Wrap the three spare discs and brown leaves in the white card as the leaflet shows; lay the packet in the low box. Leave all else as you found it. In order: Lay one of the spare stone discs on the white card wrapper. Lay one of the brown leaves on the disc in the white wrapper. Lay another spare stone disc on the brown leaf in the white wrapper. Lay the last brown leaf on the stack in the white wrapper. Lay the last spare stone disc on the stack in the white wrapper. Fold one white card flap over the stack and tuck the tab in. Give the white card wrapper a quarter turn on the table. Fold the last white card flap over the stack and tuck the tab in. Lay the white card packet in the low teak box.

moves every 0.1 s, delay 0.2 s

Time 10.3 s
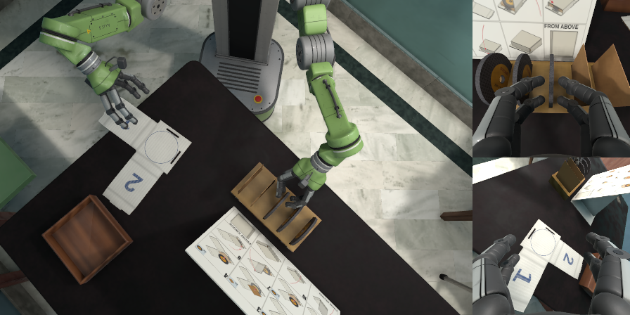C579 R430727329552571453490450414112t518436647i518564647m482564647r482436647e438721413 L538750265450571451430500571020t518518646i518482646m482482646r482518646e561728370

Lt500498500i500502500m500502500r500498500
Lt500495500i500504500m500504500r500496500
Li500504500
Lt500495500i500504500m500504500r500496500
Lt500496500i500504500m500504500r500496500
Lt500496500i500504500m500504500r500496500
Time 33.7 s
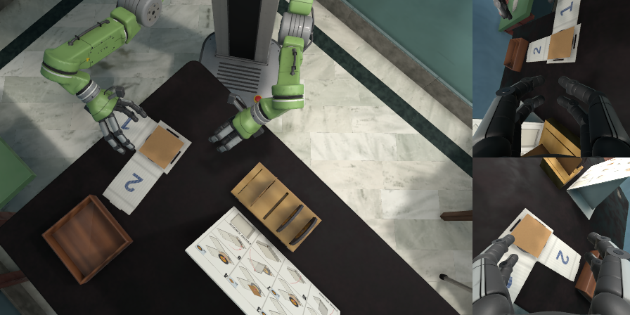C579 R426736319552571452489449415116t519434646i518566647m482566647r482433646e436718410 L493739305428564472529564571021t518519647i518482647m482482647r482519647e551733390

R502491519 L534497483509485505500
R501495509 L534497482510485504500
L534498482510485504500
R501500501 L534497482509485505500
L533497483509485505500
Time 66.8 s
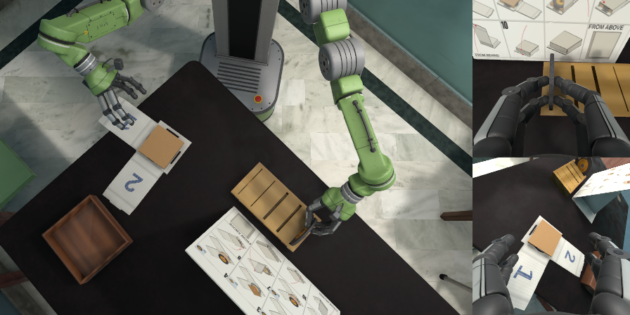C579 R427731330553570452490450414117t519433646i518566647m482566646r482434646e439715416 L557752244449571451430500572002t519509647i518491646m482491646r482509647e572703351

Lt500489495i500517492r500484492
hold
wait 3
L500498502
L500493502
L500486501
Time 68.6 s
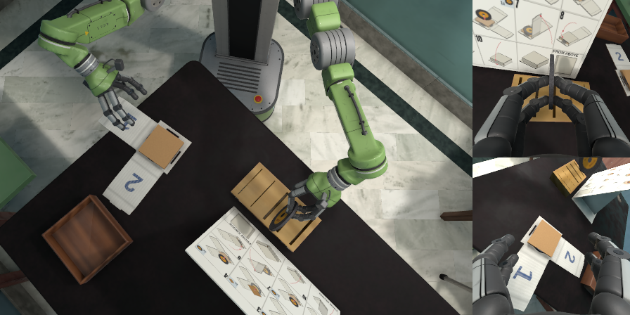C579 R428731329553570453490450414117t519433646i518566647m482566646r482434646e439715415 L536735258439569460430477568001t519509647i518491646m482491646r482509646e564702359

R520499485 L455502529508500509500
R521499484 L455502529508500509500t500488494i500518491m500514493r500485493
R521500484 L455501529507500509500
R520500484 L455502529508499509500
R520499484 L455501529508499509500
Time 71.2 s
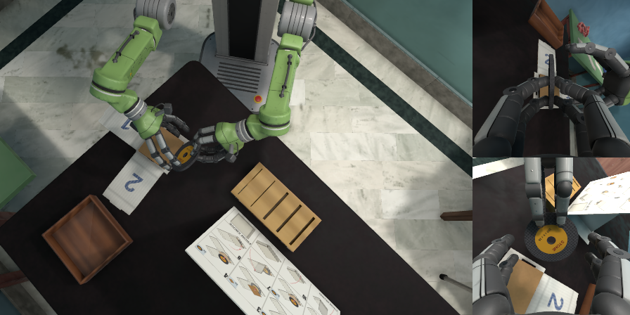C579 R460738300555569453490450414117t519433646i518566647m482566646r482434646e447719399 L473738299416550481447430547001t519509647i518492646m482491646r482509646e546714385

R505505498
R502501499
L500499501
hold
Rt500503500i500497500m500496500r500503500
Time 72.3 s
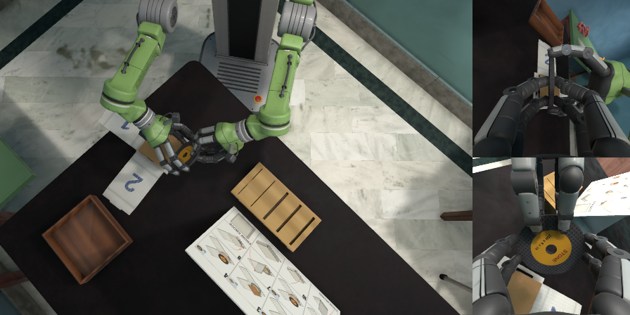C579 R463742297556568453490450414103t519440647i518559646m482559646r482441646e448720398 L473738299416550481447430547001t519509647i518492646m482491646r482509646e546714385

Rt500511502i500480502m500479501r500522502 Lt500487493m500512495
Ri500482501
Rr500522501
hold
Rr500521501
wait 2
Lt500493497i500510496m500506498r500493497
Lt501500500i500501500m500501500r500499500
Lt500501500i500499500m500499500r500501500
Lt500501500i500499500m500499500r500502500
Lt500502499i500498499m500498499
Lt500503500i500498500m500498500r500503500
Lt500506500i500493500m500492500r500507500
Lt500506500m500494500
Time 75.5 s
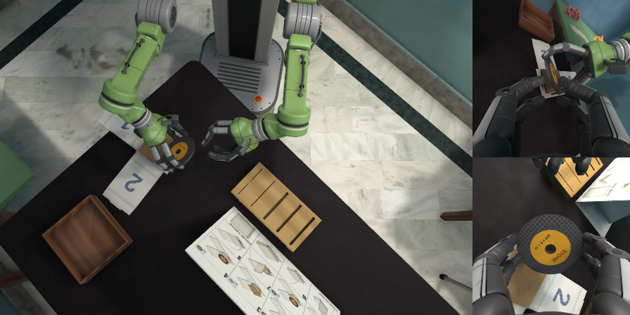C579 R456747301541585466498463407099t519441648i518556647m482557647r482441647e448715395 L483731301416553492459446573020t519518646i518482647m482482646r482518647e549711381

R484507509511500513500 L497500500489513496500
R484507509510500514500 L497500500489513496500
R485508509510500514500 L497500500489514496500
R485507509510500513500 L497500501489514496500
R486507509510500512500 L497500501488513496500
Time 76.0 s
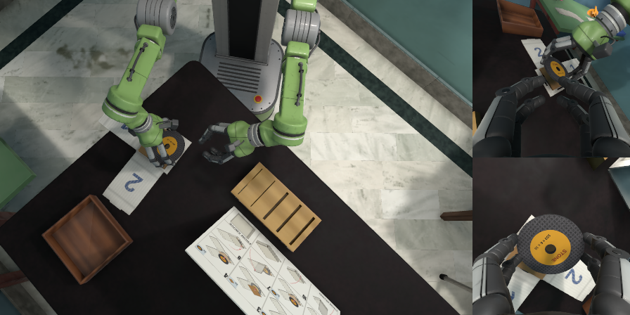C579 R447752306519597484505483402099t519441648i518556647m482557647r482441647e449710390 L481732301419558500476466591020t519518646i518482647m482482646r482518647e547709375

R489506507508500510500 L497500500489513497500
R492504505506500508500 L497499500489513496500
R495502504503500505500 L497500501489513496500
L497500501489512496500
L498500501491510497500
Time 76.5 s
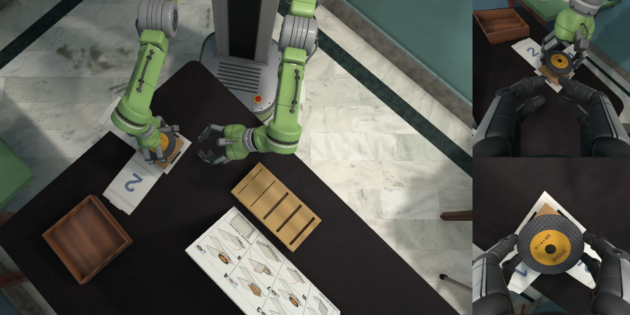C579 R440756310501600500507500400099t519441648i518557647m482557647r482441647e451707386 L480732300424564507499488599020t519518646i518482647m482482646r482518647e544707370

R501498501500500500500 L499499501494507498500
L499499501497504499500
R500499501
L501500501499501500500
hold
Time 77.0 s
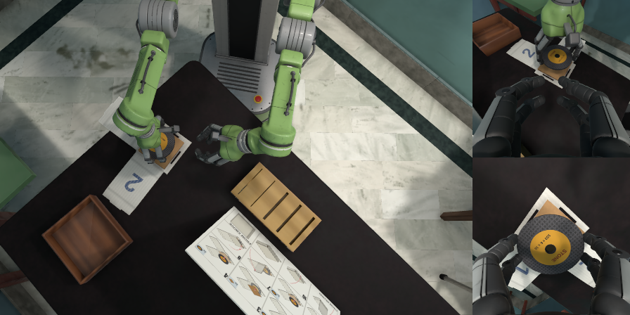C579 R440756310500600500507500400099t519441648i518557647m482557647r482441647e451707386 L479733300427568510513499599020t519518646i518482647m482482646r482518647e543706368

hold
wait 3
L499499502
hold
hold
hold
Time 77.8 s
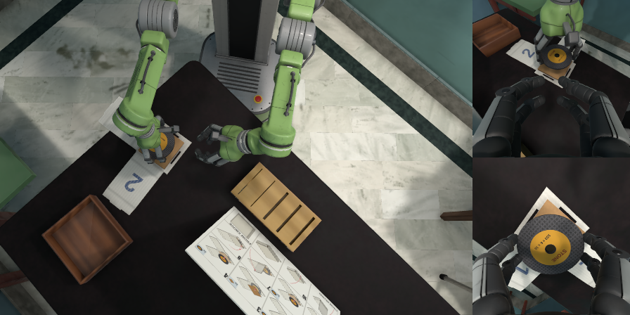C579 R440756310500600500507500400099t519441648i518557647m482557647r482441647e451707386 L479733301427568510514500599020t519518646i518482647m482482646r482518647e543706368

Lt500497501i500500501m500500501r500500501
Rt499509500m501480501 Lt500484501i500500504m500504503r500499504
Lt500464497i500503507m500503508r500494507
Lt500450486i500509507m500503508r500494507
Lt500458483i500509504m500507504r500492504
Lm500507501r500494501
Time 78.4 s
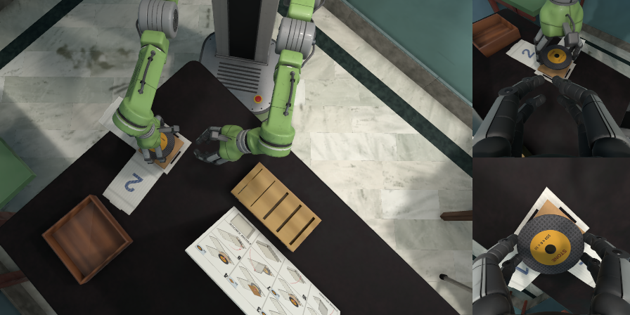C579 R440756310500600500507500400099t519441647i518556647m482557647r482441647e451707386 L479733301427568510514500599000t519493647i518481653m482483653r482517653e543706368

Lt500480486i500517499r500495500
Lt499490492i500512500m500503499r500496499
Lt495496495i500525491m500512490r500494492
Lt488508500i500526475m500509476r500495476
Lt486516500i500518457m500499461r500502460
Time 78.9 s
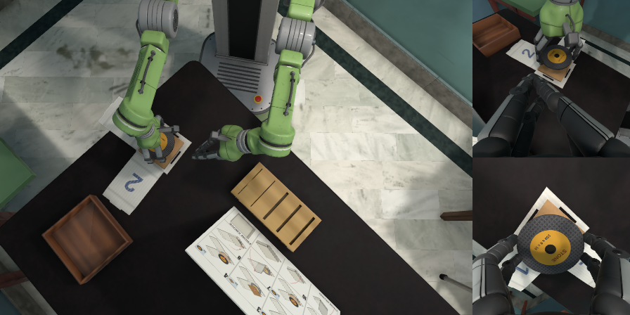C579 R440756310500600500507500400099t518441647i518556647m482556647r482441647e451707386 L479733301427568510514500599000t518479645i518468658m482491654r482508655e543706368

Lt486520501i500512457m500494462r500503464
Lt494514501m500494478r500504475
Lt496507500i500496492r500503492
Lt499502500i500498497m500497497r500502496
Li500500498m500498497r500501497
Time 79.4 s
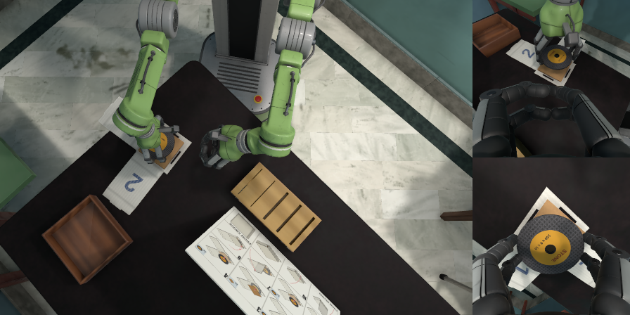C579 R440756310500600500507500400099t518441647i518556647m482556647r482441647e451707386 L479733301427568510514500599000t501500646i518488612m482491612r482510612e543706368

R501502501t500516501i500473500m500469499r500532499 Lt500501501i500501497m500499497
R500506501t500522501i500465498m500461497r500540497 Lt500500501
R500512502t500523501i500464498r500541497 Lt500499500
R500518502m500461497
R500520502r500541497 Li500501499
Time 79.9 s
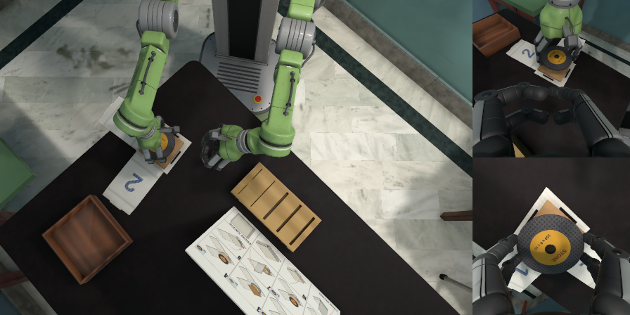C579 R440758310500600500507500400098t519442647i518556647m482556647r482441646e451709386 L479733301427568510514500599000t500502647i518488609m482489608r482511608e543706368

R500516501 Lt500499500
R500511501 Li500501500
R500506501
R500502502t500511501i500482501m500480501r500521501
Rt500500499i500500501m500500501r500500501
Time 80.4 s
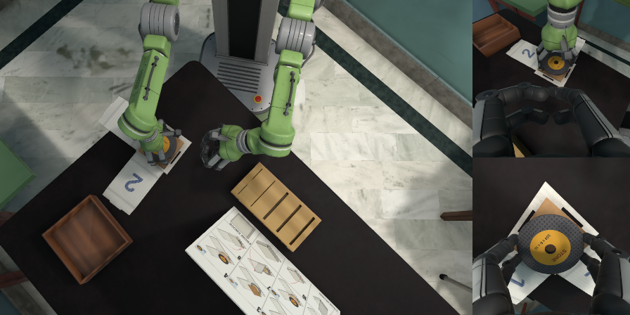C579 R440767311500600500507500400098t519442647i518556647m482556647r482442646e451713387 L479733301427568510514500599000t500500646i518489608m482489608r482511608e543706368

Rt500499500i500501500m500501500r500499500
Rt500498500i500501500m500501500r500499500
Rt500498501i500501500m500501500r500499500
Rt500498500i500502500m500502500r500498500
Rt500495500i500508500m500508500r500493500
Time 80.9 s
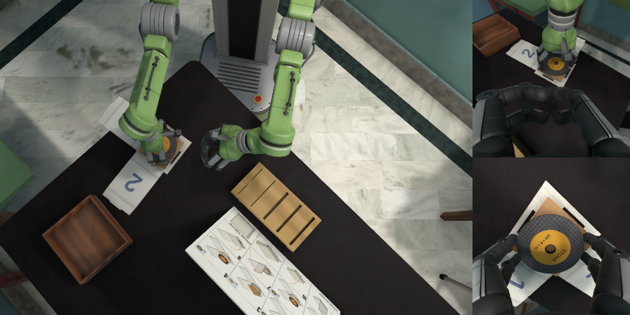C579 R440767311500600500507500400103t519439647i518558647m482558647r482439646e451713387 L479733301427568510514500599000t500500646i518489608m482489608r482511608e543706368

Rm500507500r500495500
Rt499497499r500498500
hold
hold
R500498501
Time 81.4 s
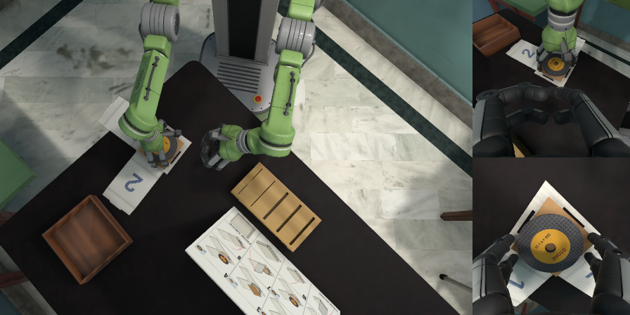C579 R440767311500600500507500400117t518434646i518566647m482566647r482434647e451713387 L479733301427568510514500599000t500500646i518489608m482489608r482511608e543706368

hold
R501497501
R501493501t500496500i500504499m500505499r500495500
R500487501t500490499i500510498m500510498r500490499
R496482504499499500500t500490498i500514496m500514496r500486496
R491479509498497499500t500490496i500511496
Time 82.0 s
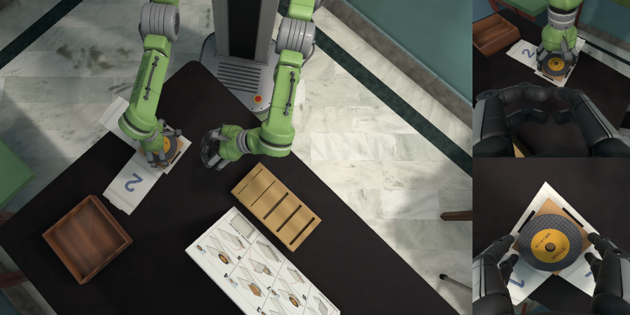C579 R440765311500600500507500400122t518431646i518568647m482569647r482431646e451712387 L479733301427568510514500599000t500500646i518489608m482489608r482511608e543706368

R482485515495493497500
R473496522492490495500
R467506526491488494500m500501499
R464510528490487494500
R463512528490486494500
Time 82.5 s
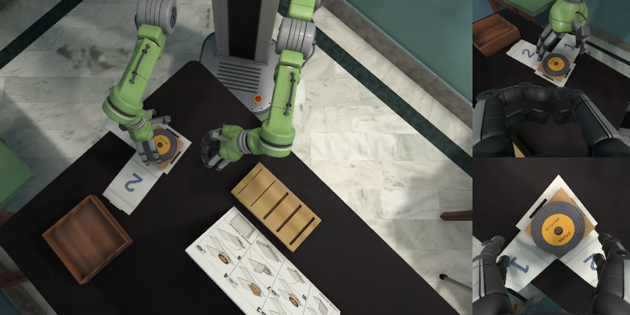C579 R431759318505599490518490402126t518419642i518581643m482581643r482419643e446716398 L479733301427568510514500599000t500500646i518489608m482489608r482511608e543706368

R463512528490486494500
R464512528490486494500 L499502500
R464512528490486495500 L496505501500501500500
R463512528490487495500 L491509501500502500500
R463512528490487494500 L486513501500504500500
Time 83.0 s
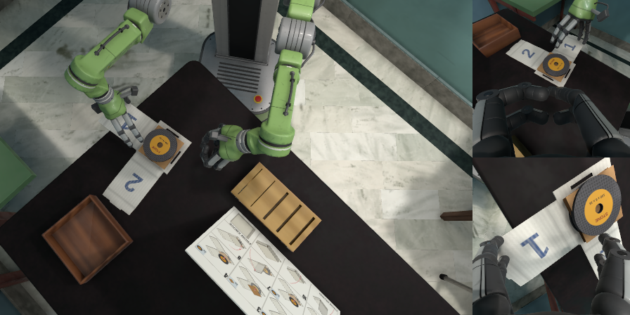C579 R411765332521594474540468414126t518419642i518581642m482581642r482419643e439724412 L478734301427568510514500599000t500500646i518489608m482489608r482511608e542706368

R463513528490486494500 L482518501500505500500
R463512528489486494500 L480520500499505500500
R464512528489486494500 L480521500499505500500
R465512527490487495500 L480520501500505500500
R467517525490489495500 L481520501500505500500
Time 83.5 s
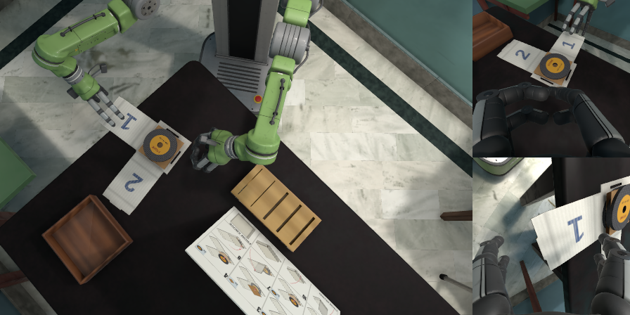C579 R392772347539585464555447435126t518419642i518581642m482581642r482419643e427726417 L469743301429568516522500598000t500500646i518489608m482489608r482511608e537707364

R472525522491491494500 L481520501499504500500
R481532515492494493500 L481520502499503500500
R491538508494497494500 L480519505500502500500
R499536503496500496500 L480517506
R504527499497501497500 L481516507
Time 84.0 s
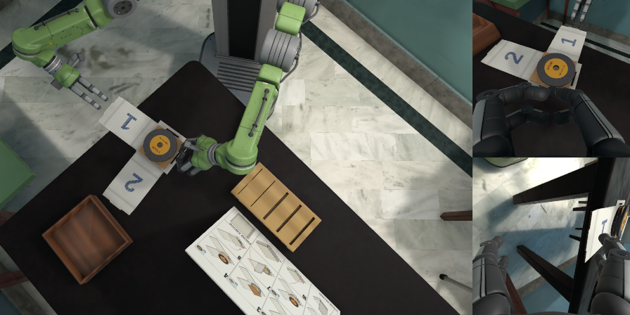C579 R378785358556571458556430456126t518419642i518581642m482581642r482419643e411727418 L458754302430568522530500595000t500500646i518489608m482489608r482511608e530708359

R505515498 L485513506
L490508504
R502500500 L495504502
L499501502
L500500502
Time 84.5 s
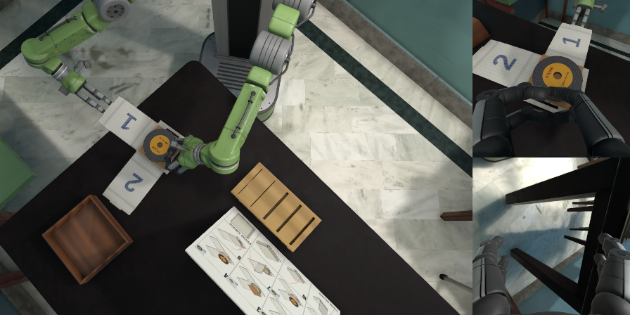C579 R379795358558567455553426459126t518419642i518581642m482581642r482419643e409729417 L449762304431568522530500595000t500500646i518489608m482489608r482511608e526709359

hold
hold
hold
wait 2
R502498501e499498499 Le500505499
R503498501 L502498501
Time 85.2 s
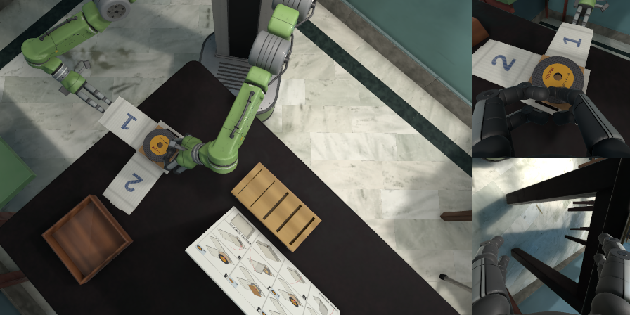C579 R379795358558568455553426458126t518419642i518581642m482581642r482419643e409729417 L449762304430568522530500595000t500500646i518489608m482489608r482511608e526710360

hold
L502499501
hold
hold
R503499498 L501501501
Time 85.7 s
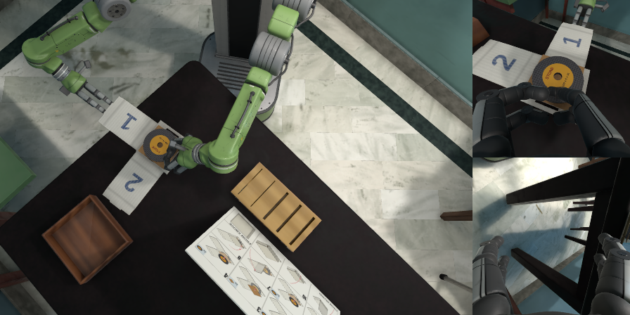C579 R379795358558568455553426458126t518419642i518581642m482581642r482419643e409728417 L449762304430568522530500595000t500500646i518489608m482489608r482511608e526711360

R507498496 L501504501
R511497493500499500500 L501507501
R514494490 L502509502
R513484491 L502507502
R511474494 L501505501
R508465495500500501500 L501504502
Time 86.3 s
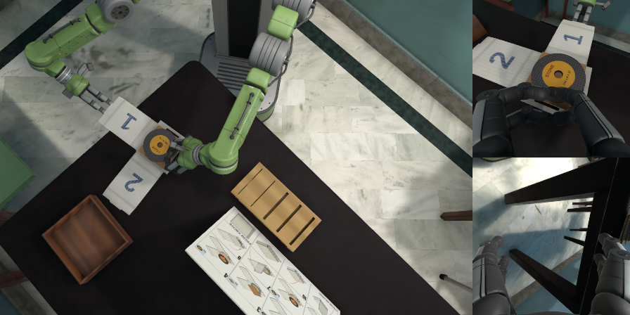C579 R383793354559568455554426459126t518419642i518581642m482581642r482419643e414729416 L449765304430568522530500595000t500500646i518489608m482489608r482511608e526712360

R507460496 L501504502
R509457494501499501500 Lt499501501
R512457491501499501500
R517458488501500501500m500501500
R521460486502500502500
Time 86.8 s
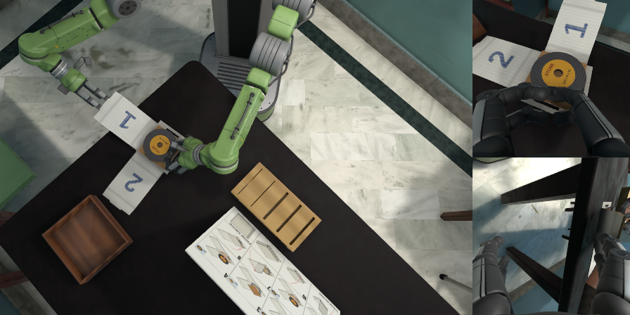C579 R388773351557570456556428458126t518419642i518581642m482581642r482419643e419723417 L449765304430568522530500595000t501499646i518489608m482489608r482511608e526712359

R525463483502499503500
R528466481502499503500 Lt498502501
R531471479503500503500
R533476476503500504500
R535481474503499504500 Lt498502500
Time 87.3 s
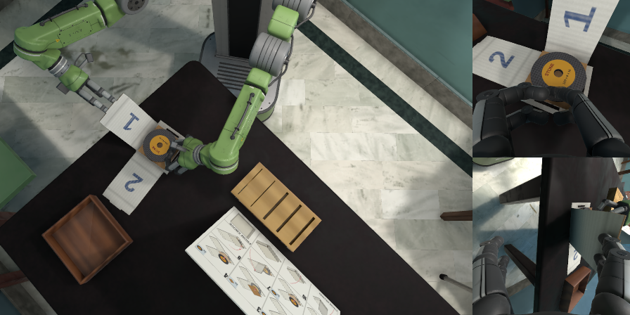C579 R400754342552575459560434455126t518419642i518581643m482581643r482419643e428717414 L449765304430568522530500595000t501499647i518489608m482489608r482511608e526712359

R537487474503499504500
R537493474503500504500 Lt499499498
R536499475503500503500 Lt499499499
R534504476502500503500m500501499 Lt498503500
R531507478501500503500 Lt498499499
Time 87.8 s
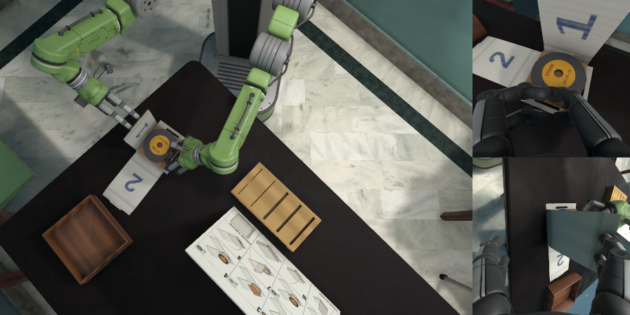C579 R418747327546581465565442451126t518419642i518581643m482581643r482419643e435715408 L449765304430568522530500595000t500499646i518489608m482489608r482511608e526712359

R523507484501500502500 Lt498505501
R515505490 L501503502t499507502
R508502496 L501499502t499507502
L503495502t499507502
L510495496t499506502
